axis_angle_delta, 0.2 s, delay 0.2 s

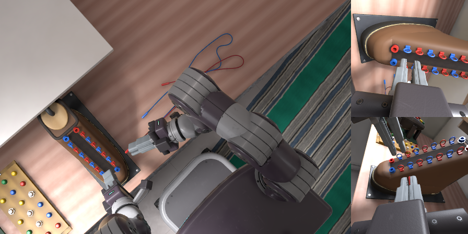R 384 34 986, 41 86 -31, 76 -13 64, 5. L 377 140 987, 69 -16 -70, 70 -6 71, 13. Base. Camera 258 -5 2266, 8 -9 -99, -73 -69 0

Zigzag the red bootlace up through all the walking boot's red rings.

right position: 0.3 3.7 -0.1; rotation: -0.04 -0.69 0.72 7.2; gripper: 0.0
left position: 0.0 0.0 0.0
